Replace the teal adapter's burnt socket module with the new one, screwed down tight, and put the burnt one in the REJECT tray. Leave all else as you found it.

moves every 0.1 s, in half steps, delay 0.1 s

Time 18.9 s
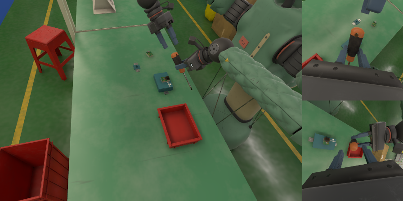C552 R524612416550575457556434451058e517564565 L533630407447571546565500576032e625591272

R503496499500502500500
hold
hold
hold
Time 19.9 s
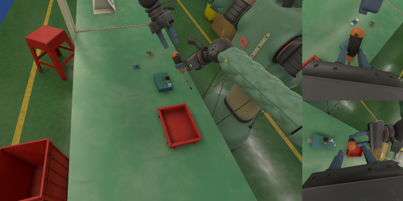C552 R524612416550575456556434450058e517564565 L533631407447571547566500575032e624591272

R512520489 L503496499499502502500
R523542477502500501500
R534560468 L502498501500500500500
R541564465
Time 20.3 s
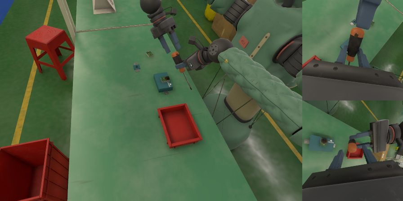C552 R528620412550575457556434450058e514565560 L533631407447571547566500575032e625591272

R535550473e481510460
R526532484499500502500
R515512493
hold
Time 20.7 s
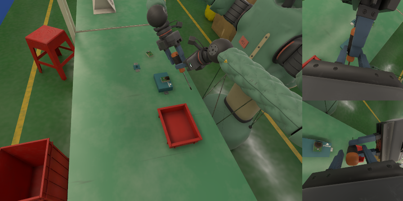C552 R534628407549576457557435450058e512566556 L533631407447571547566500575032e624591272

R502498501
R502498501500500500460
R502498501500500500460
R501496503500500500460
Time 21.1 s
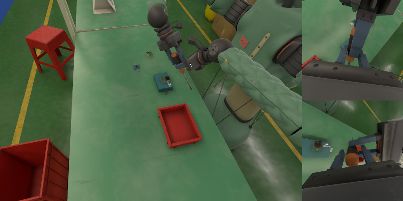C552 R534628407549576457557435450031e512566555 L533631407447571547566500575032e624591272

R501496503500500500469
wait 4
L502498501500500500530
hold
hold
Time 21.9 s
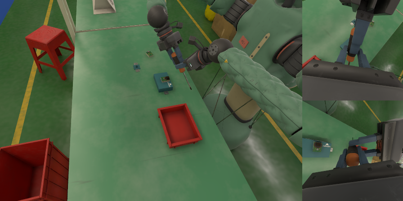C552 R533628407549576457557435450029e512566555 L533631407447571547566500575032e625591272

hold
hold
hold
R499498504502500504500
R493496510509500511500
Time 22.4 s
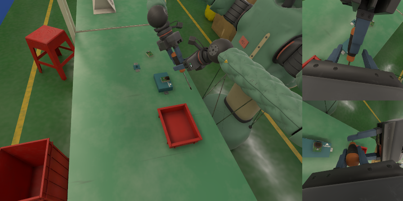C552 R533628407549576457557435450029e513565555 L533631407447571547566500575062e625591272

R486494517516500519500
R480494522522500525500
R477494526526500530500
R477492526526500530500
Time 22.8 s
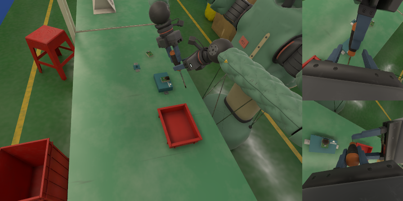C552 R530628410539585466564448443029e516557553 L533631407447571547566500575062e625591272

R477492526527500528500e526434462 L498502503500504500500
R476490527527500528500e528434459 L494512505498512499500
R476490527526500530500 L489524505498522499500
R477490526524500529500 L485532507498530499500
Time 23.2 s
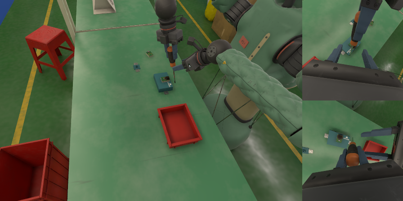C552 R524627416516598486573479435029e525538545 L532633407450571550571500571062e624593272

R480490522520500524500 L483538507498534499500
R486492517515500517500 L483540507497536498500
R492496512509520508500 L481540506497536498500e466536510
R498496506503558502500e521466473 L481540506497536498500e466534510
